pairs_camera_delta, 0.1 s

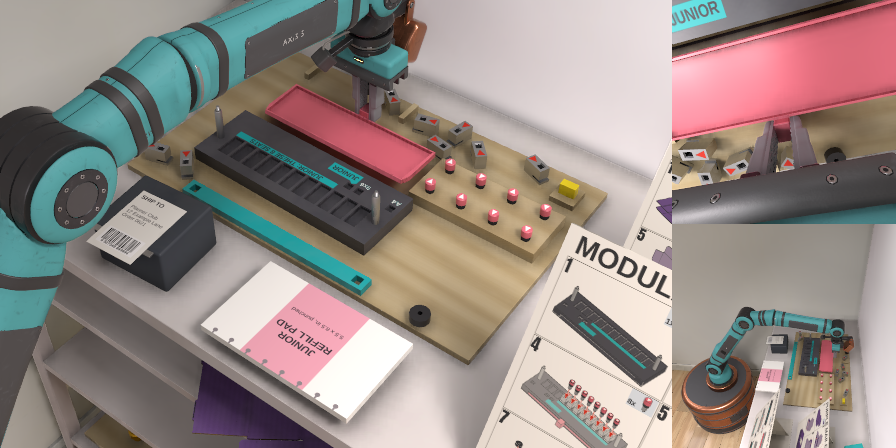R 49 -176 1509, 1 70 71, -78 -44 45, 16. Camera 1820, -1 -70 -71

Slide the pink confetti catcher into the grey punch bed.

position x=-1 y=+12 z=+12 grip=-7
